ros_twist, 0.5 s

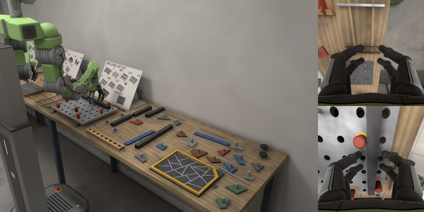R 485 4 59, 1 1 -100, 100 2 1, 45, tips 18 -29 146, 18 33 147, -18 30 147, -18 -29 147. L 275 550 155, 0 0 -100, -100 3 0, 34, tips 19 25 146, 18 -25 147, -18 -25 147, -18 25 147. Base. Camera -648 -1572 873, 69 59 -41, 65 -76 0

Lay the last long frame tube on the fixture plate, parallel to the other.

right_twist: {linear: {x: 0.001, y: -0.022, z: 0.062}, angular: {x: 0.00, y: 0.00, z: 0.09}}
right_gripper: {position: 0.044}
right_thumb: {thumb_x: 0.000, thumb_y: 0.000, thumb_z: 0.000}
right_index: {index_x: 0.000, index_y: -0.007, index_z: 0.000}
right_middle: {middle_x: 0.000, middle_y: 0.000, middle_z: 0.000}
right_ring: {ring_x: 0.000, ring_y: 0.000, ring_z: 0.000}
left_twist: {linear: {x: 0.000, y: 0.000, z: 0.000}, angular: {x: 0.00, y: 0.00, z: 0.00}}
left_gripper: {position: 0.034}
left_thumb: {thumb_x: 0.000, thumb_y: 0.000, thumb_z: 0.000}
left_index: {index_x: 0.000, index_y: 0.000, index_z: 0.000}
left_middle: {middle_x: 0.000, middle_y: 0.000, middle_z: 0.000}
left_ring: {ring_x: 0.000, ring_y: 0.000, ring_z: 0.000}
cmd_vel: {linear: {x: 0.000, y: 0.000}, angular: {z: 0.000}}
